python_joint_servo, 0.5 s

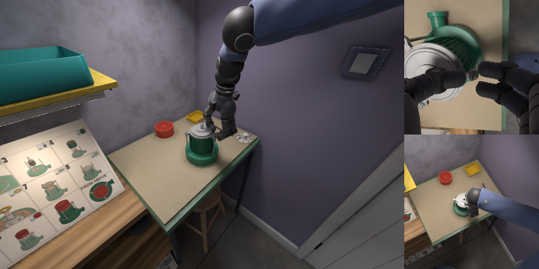R joints 138 37 -123 126 -61 23 -33, 634 -145 170, 11 8 -99, -86 -48 -14, 13, tips 0 -19 159, 15 17 160, -15 17 160. Torso joints 525. Base. Head -8 36. Camera 141 -18 536, 80 -12 -59, -15 -99 0
arm.servo_j([2.408, 0.637, -2.150, 2.198, -1.066, 0.395, -0.568])
arm.gripper.move(0.013)
arm.move_thumb(0.000, -0.019, 0.159)
arm.move_index(0.015, 0.017, 0.160)
arm.move_middle(-0.015, 0.017, 0.160)
torso.move(0.525)
base.move(0.000, 0.000, 0.000)
head.move(-0.147, 0.632)

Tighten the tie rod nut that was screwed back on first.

arm.servo_j([2.389, 0.643, -2.148, 2.205, -1.064, 0.378, -0.499])
arm.move_thumb(0.000, -0.018, 0.159)
arm.move_index(0.015, 0.016, 0.160)
head.move(-0.145, 0.632)
